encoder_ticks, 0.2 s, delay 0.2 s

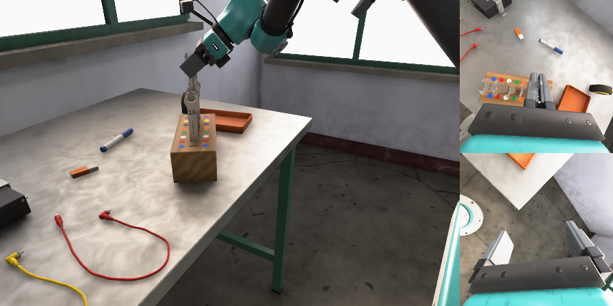R joints 10 6 96 -1 49 97, 554 -456 346, 48 21 -85, 83 -42 36, 94. L joints -30 49 90 -79 65 -63, 747 10 225, 58 50 -64, 65 -76 0, 2. Camera 209 534 393, 55 -69 -47, -79 -61 -2
2162,2119,3138,2042,2601,3157,94,1708,2600,3071,1146,2784,1329,2

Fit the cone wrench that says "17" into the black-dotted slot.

2162,2119,3138,2042,2601,3157,94,1709,2602,3075,1141,2782,1336,0
